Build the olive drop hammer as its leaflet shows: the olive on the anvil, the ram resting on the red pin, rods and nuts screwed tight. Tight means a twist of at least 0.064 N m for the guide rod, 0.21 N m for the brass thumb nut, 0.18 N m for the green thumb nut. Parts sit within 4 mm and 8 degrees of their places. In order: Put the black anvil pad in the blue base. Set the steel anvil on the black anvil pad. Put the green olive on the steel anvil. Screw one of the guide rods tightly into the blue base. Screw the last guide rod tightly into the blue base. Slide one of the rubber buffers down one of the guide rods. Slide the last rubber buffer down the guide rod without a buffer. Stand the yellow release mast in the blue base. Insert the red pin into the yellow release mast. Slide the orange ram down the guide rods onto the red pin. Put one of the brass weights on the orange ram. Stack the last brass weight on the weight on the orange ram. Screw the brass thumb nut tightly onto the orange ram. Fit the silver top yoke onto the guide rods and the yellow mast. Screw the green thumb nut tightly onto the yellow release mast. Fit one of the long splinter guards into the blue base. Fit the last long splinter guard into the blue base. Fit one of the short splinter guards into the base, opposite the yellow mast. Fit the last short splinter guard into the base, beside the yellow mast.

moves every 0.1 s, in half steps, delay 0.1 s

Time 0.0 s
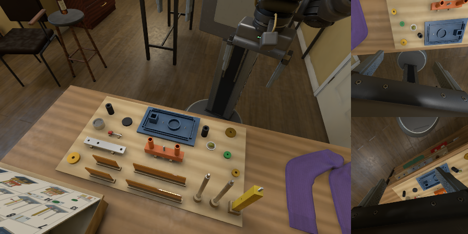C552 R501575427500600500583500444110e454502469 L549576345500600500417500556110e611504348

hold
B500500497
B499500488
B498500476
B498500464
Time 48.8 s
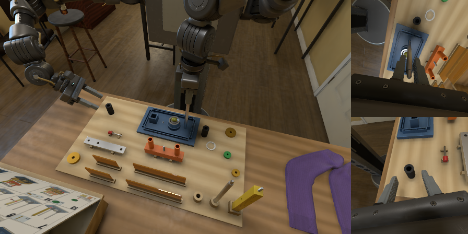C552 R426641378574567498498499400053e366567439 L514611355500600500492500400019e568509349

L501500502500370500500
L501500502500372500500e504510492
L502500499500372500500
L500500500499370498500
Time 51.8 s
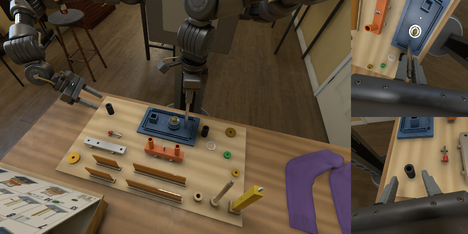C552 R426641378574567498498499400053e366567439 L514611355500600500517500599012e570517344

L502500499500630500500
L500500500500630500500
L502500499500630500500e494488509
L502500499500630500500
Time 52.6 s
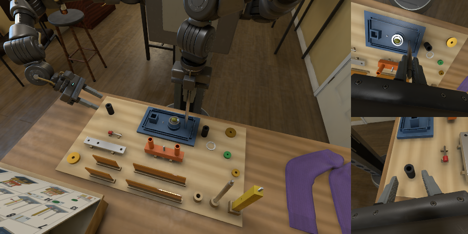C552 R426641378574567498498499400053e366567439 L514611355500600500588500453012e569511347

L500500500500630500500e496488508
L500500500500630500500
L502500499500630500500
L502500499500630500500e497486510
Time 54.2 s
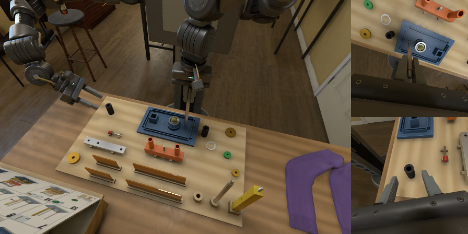C552 R426641378574567498498499400053e366566439 L514611355500600500401500516012e566505353

L502500499500500500507
hold
hold
hold
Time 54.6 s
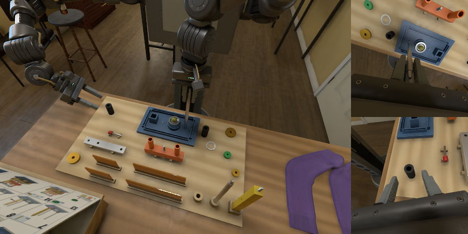C552 R426641378574567498498499400053e366566439 L515611355500600500401500516019e566505353

hold
L500500500500450500500e500500500
L500500500500402500500
L500500500500372500500
L500500500500370500500e505512489
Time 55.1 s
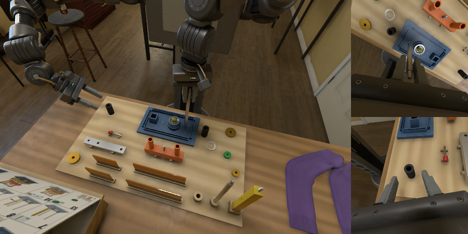C552 R426641378574567498498499400053e366567439 L515611355500600500403500475019e566506352

L500500500500370500500
L500498500500372500500
L501500502500370500500e506510491
L500500500500370500500
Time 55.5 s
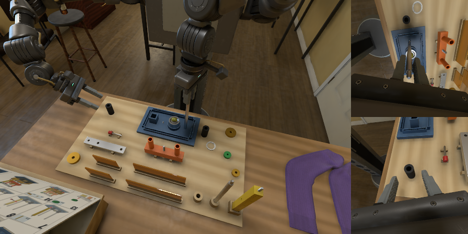C552 R426641378574567498498499400053e366566439 L514611355500600500460500409019e568508350

L500500500500370500500
L500500500500370500500e504510492
L501500502500372500500
L500500500500370500500
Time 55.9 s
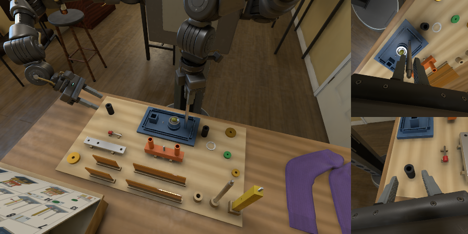C552 R426641378574567498498499400053e366566439 L514612355500600501546501411019e568510348

L500500500500370500500e503510493
L500500500499370498500
L500500500499370498500
L498500501500372500500
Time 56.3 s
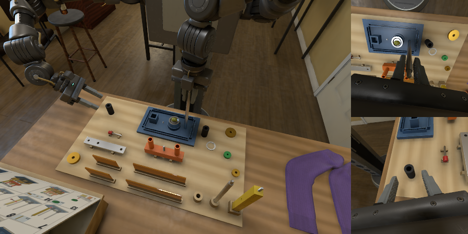C552 R426641378574567498498499400053e366566439 L515611355500600500595500469019e569512347

L502500499500370500500e505510494
L503500500500372500500
L503500500500370500500
L498500501500370500500e501510494
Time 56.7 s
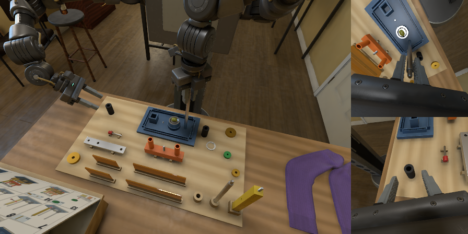C552 R426641378574567498498499400053e366566439 L515611355500600500578500563019e570515345

L500500500500370500500
L500500500502370499500
L501500502500370500500
L500500500500378500500e499508496
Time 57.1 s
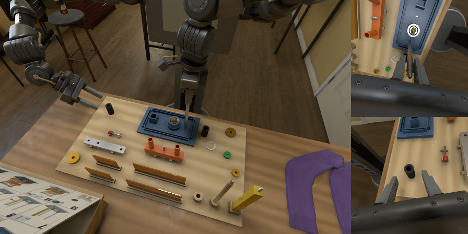C552 R426641378574567498498499400053e366567439 L514611355500600500500500600019e570518343

L500500500500420500500
hold
hold
hold
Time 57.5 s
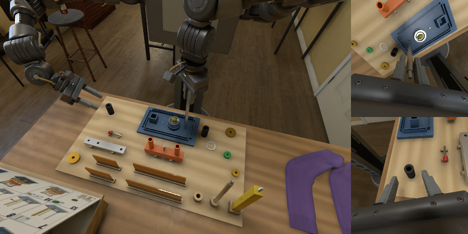C552 R426641378574567498498499400053e366566439 L514611355500600500455500589019e570518343

L503500500500500500482
hold
hold
hold
hold
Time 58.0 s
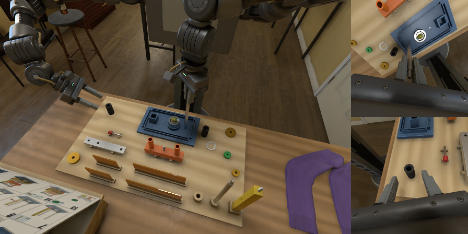C552 R426641378574567498498499400053e366566439 L514611355500600500454500589012e571518343

hold
L500498500500550500500
L500498500500600500500
L500498500500628500500e496486508
L500498500500628500500
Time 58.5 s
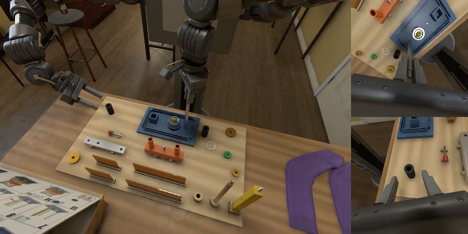C552 R426641378574567498498499400053e366566439 L514612355500600500496500600012e570517343

L500498500500628500500
L500498500500630500500e497486510
L500498500500630500500
L500498500500630500500
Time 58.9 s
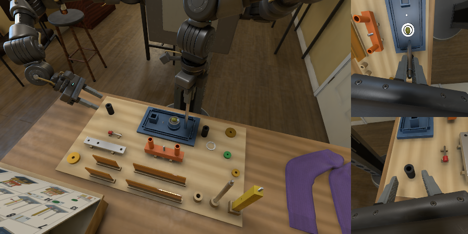C552 R426641378574567498498499400053e366566439 L514612355500600500566500575012e570515345

L500498500500630500500e497486510
L500498500500630500500
L500498500500630500500
L500498500500630500500e497486510
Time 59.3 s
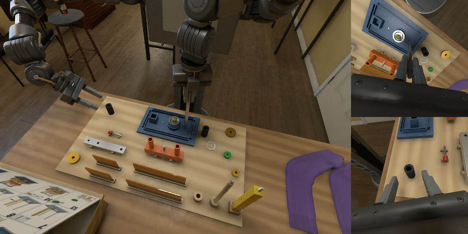C552 R426641378574567498498499400053e366567439 L514612355500600500599500484012e569513346

L502498499500630500500
L502498499500630500500
L502498499500630500500e497486510
L502498499500630500500
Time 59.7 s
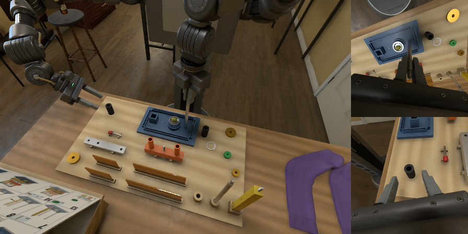C552 R426641378574567498498499400053e366567439 L514612355500600500550500413012e568510348

L502498499500630500500
L502498499500630500500e495486511
L502498499500630500500
L502498499500630500500
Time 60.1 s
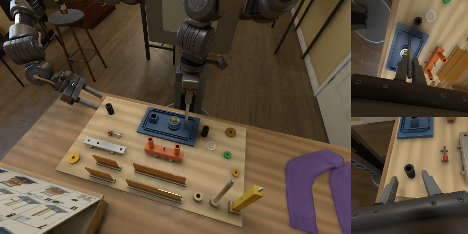C552 R426641378574567498498499400053e366566439 L514612355500600500464500407012e567508350

L502498499500630500500e495488511
L502498499500628500500
L502498499500630500500
L502498499500622500500e494486512
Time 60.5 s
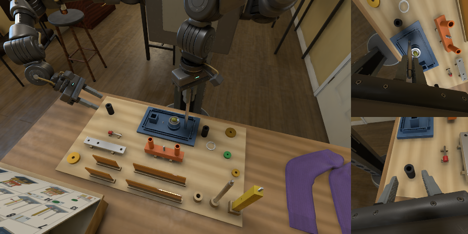C552 R426641378574567498498499400053e366567439 L514612355500600500405500469012e566506352

L502498499500580500500
L502498499500534500500
hold
hold
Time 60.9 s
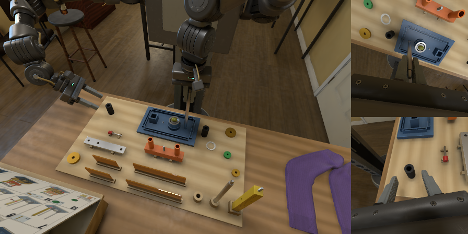C552 R426641378574567498498499400053e366566439 L514612355500600500401500516012e566504353

L502498499500500500510
L502498499500500500507
hold
hold
hold
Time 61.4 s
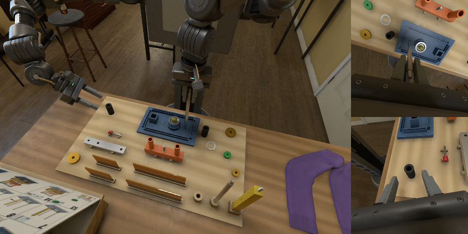C552 R426641378574567498498499400053e366566439 L515611355500600500401500516019e566504353

hold
L498500501500450500500
L500500500500400500500
L500500500500372500500e503512490
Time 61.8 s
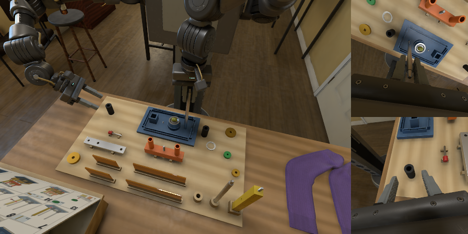C552 R426641378574567498498499400053e366566439 L514611355500600500400500496019e566505353

L500500500500370500500
L500500500500370500500
L501500502500370500500e504510492
L501500502500370500500
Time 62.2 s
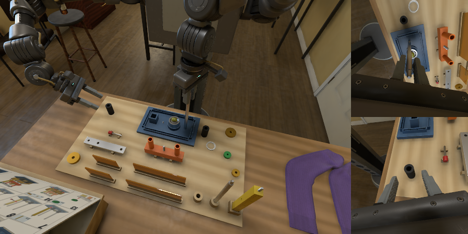C552 R426641378574567498498499400053e366566439 L514611355500600500440500420019e567507350

L500500500500370500500
L500500500500370500500e504512492
L502500499500370500500
L500500500500370500500
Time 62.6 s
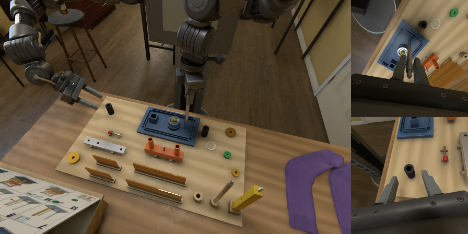C552 R426641378574567498498499400053e366567439 L514612355500600500535500406019e568510348

L500500500500370500500e503510493
L500500500500370500500
L500500500499370498500
L501500502500370500500e504510492
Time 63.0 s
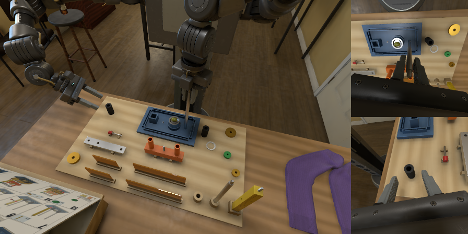C552 R426641378574567498498499400053e366567439 L514612355500600500595500468019e569512347

L500500500500370500500
L500500500500372500500
L500500500500370500500e503510493
L502500499500370500500
